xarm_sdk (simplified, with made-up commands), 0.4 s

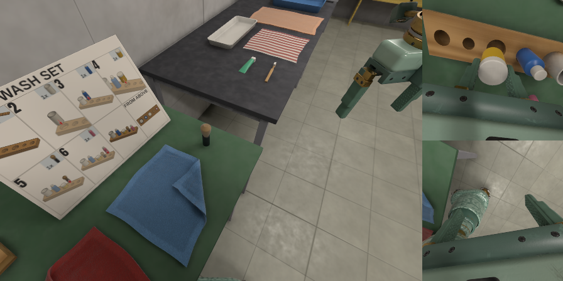R 431 -310 1081, 0 0 -100, 15 -99 0, 110. L 104 580 915, 0 0 -100, -88 47 0, 44. Base. Head 0 52. Camera 154 -1 1331, 62 0 -79, 0 -100 0
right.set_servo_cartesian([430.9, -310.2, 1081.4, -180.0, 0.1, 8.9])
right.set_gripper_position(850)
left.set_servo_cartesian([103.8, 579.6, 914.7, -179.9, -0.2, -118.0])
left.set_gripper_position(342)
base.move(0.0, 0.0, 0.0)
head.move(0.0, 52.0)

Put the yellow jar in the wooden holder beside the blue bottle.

right.set_servo_cartesian([431.5, -309.4, 1081.2, -180.0, 0.1, 8.9])
left.set_servo_cartesian([98.2, 578.2, 901.0, -179.8, -0.2, -118.1])
left.set_gripper_position(304)
head.move(-0.1, 52.0)
